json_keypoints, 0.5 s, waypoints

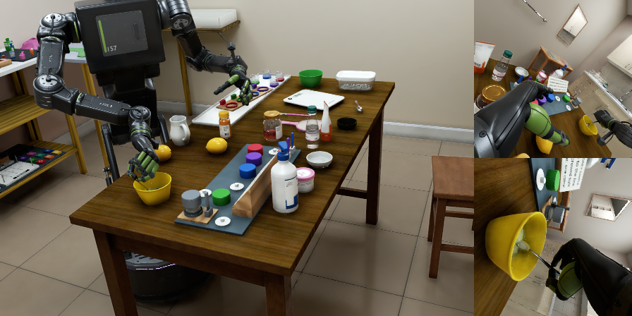R 626 -89 847, 51 -68 -53, 79 61 -1, 0, tips 18 36 106, 19 54 108, 6 44 68, -10 41 60, -21 39 55. L 329 309 944, 55 -79 -26, -82 -57 1, 96, tips 15 10 124, 21 -103 125, 4 -104 125, -12 -104 122, -28 -101 104. Base. Camera 1904 -155 1514, -86 25 -45, 32 94 -9
{"right": {"points": [565.1, -7.3, 910.5, 618.5, -94.7, 847.1, 634.4, -82.5, 846.9], "thumb": [17.6, 35.5, 106.2], "index": [18.8, 54.2, 107.5], "middle": [6.4, 43.5, 67.9], "ring": [-9.7, 41.0, 60.3], "little": [-21.2, 39.5, 54.9]}, "left": {"points": [263.1, 403.9, 974.8, 281.2, 275.5, 944.1, 376.5, 341.6, 943.0], "thumb": [15.0, 9.6, 123.7], "index": [21.2, -102.8, 125.2], "middle": [3.6, -103.9, 125.1], "ring": [-12.5, -103.9, 121.6], "little": [-27.6, -100.9, 104.1]}, "base": [0.0, 0.0, 0.000]}

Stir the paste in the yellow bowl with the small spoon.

{"right": {"points": [535.3, -6.3, 911.8, 588.9, -93.7, 848.6, 604.8, -81.5, 848.3], "thumb": [17.6, 39.1, 104.5], "index": [18.9, 50.7, 105.6], "middle": [6.3, 43.5, 68.6], "ring": [-9.8, 41.2, 60.0], "little": [-20.4, 38.9, 55.6]}, "left": {"points": [262.6, 404.2, 974.6, 280.7, 275.7, 944.1, 376.0, 341.8, 943.0], "thumb": [15.0, 9.7, 123.7], "index": [21.5, -103.0, 124.8], "middle": [3.6, -104.7, 125.9], "ring": [-12.4, -104.0, 121.6], "little": [-28.0, -102.7, 103.1]}}
